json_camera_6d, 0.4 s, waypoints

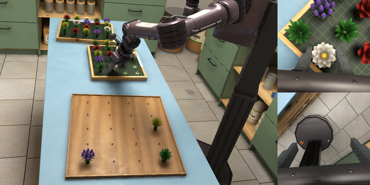R 268 -373 1593, -14 81 57, 42 -48 77, 110. L -127 -123 1412, -45 55 70, 62 -38 69, 45. Base. Camera 780, 14 -81 -57
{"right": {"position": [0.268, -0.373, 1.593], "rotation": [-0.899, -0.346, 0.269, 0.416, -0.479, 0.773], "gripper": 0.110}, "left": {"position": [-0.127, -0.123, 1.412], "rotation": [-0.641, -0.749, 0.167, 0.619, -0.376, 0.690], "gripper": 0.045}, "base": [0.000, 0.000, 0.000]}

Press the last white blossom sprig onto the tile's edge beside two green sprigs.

{"right": {"position": [0.268, -0.373, 1.593], "rotation": [-0.899, -0.345, 0.271, 0.416, -0.478, 0.773], "gripper": 0.110}, "left": {"position": [-0.126, -0.127, 1.410], "rotation": [-0.642, -0.748, 0.167, 0.619, -0.377, 0.689], "gripper": 0.058}, "base": [0.000, 0.000, 0.000]}
